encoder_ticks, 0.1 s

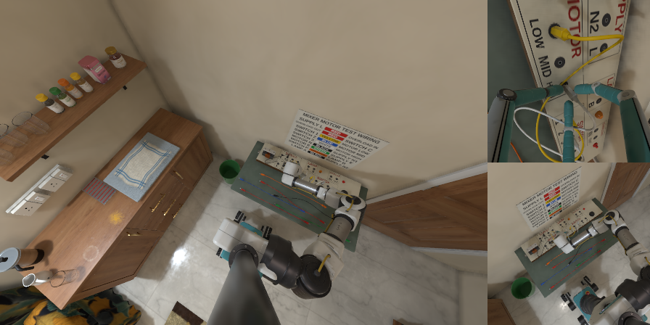R joints 71 26 -116 94 37 -76 131, 628 -145 831, 43 -32 -84, 64 -55 54, 20, tips 0 -16 200, 14 8 200, -14 8 200. Torso joints 487. Base. Camera 31 23 1990, 37 20 -91, 46 -89 0
2851,2342,732,3121,2464,1178,3539,20,0,-16,200,14,8,200,-14,8,200,487,0,0,2048

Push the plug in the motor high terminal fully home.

2888,2381,800,3075,2706,1287,3346,20,0,-16,200,15,8,200,-14,8,200,488,0,0,2048
